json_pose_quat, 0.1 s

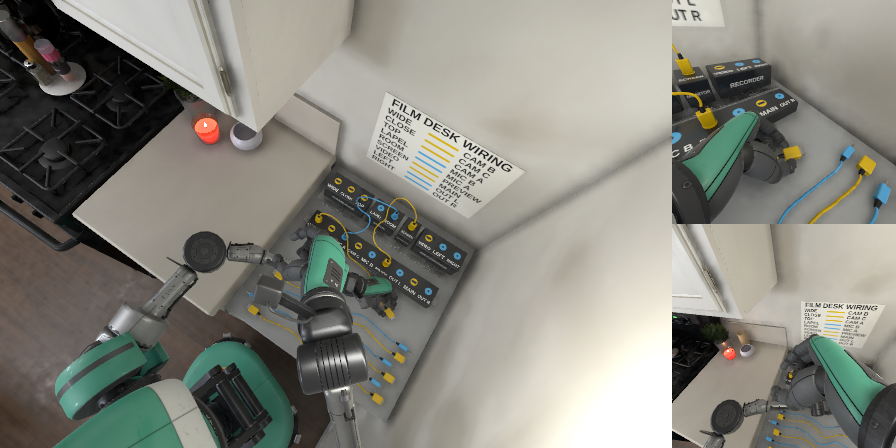R 474 120 509, -20 64 -74, 95 30 0, 16, tips 15 25 124, 15 69 125, 6 43 74, -10 40 66, -22 39 59. L 662 -79 14, -6 -66 -75, -100 10 0, 9, tips 16 -30 125, 16 -63 126, 7 -44 74, -10 -40 66, -21 -39 60. Base. Camera 400 -21 1028, 29 23 -93, 77 -63 8
{"right": {"position": [0.474, 0.120, 0.509], "rotation": [0.289, -0.553, -0.752, -0.213], "gripper": 0.016, "thumb": [0.015, 0.025, 0.124], "index": [0.015, 0.069, 0.125], "middle": [0.006, 0.043, 0.074], "ring": [-0.010, 0.040, 0.066], "little": [-0.022, 0.039, 0.059]}, "left": {"position": [0.662, -0.079, 0.014], "rotation": [0.264, 0.628, -0.692, 0.240], "gripper": 0.009, "thumb": [0.016, -0.030, 0.125], "index": [0.016, -0.063, 0.126], "middle": [0.007, -0.044, 0.074], "ring": [-0.010, -0.040, 0.066], "little": [-0.021, -0.039, 0.060]}, "base": [0.000, 0.000, 0.000]}

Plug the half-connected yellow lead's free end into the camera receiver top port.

{"right": {"little": [-0.021, 0.039, 0.059]}, "left": {"position": [0.662, -0.079, 0.011], "rotation": [0.264, 0.629, -0.692, 0.237], "gripper": 0.000, "thumb": [0.017, -0.047, 0.119], "index": [0.019, -0.045, 0.119], "middle": [0.007, -0.044, 0.072], "ring": [-0.010, -0.040, 0.064], "little": [-0.021, -0.039, 0.058]}}
